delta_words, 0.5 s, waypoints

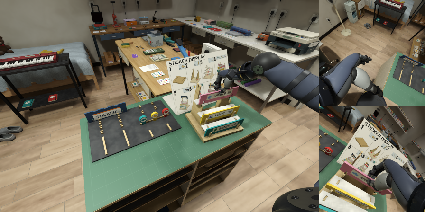R 277 373 530, -1 99 12, -33 -12 94, 1, tips 14 38 125, 24 54 125, 6 54 126, -10 43 56, -22 42 51. L -423 211 109, 47 78 43, 88 -36 -31, 96, tips 15 12 123, 21 -106 124, 4 -106 125, -13 -107 122, -28 -104 102. Base. Head -20 41. Camera 572, 0 66 75, 100 0 0

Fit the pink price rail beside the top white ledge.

R left 2 down 8 tipaway 4 tipleft 1 close 1t500514495i498493497m499493497r500500500l500500500 L right 0 B500500501
